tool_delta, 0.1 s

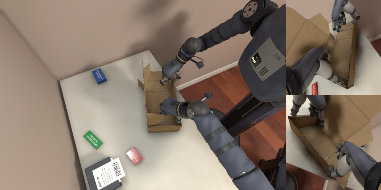R 144 690 495, 6 100 -7, -92 2 -40, 30, tips 16 16 108, 16 78 109, 6 44 74, -10 40 66, -21 39 60. L 124 678 312, -2 100 -3, 65 -1 -76, 72, tips 15 12 123, 15 -106 123, 6 -43 74, -10 -40 66, -21 -39 60. Base. Camera 776, 0 85 52, 100 0 0

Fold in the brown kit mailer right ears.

R464486505496503518496t500504499i500496499m500500499r500500499l500500499 L501487516500502517501t500500500i500499500r500500500l500500500
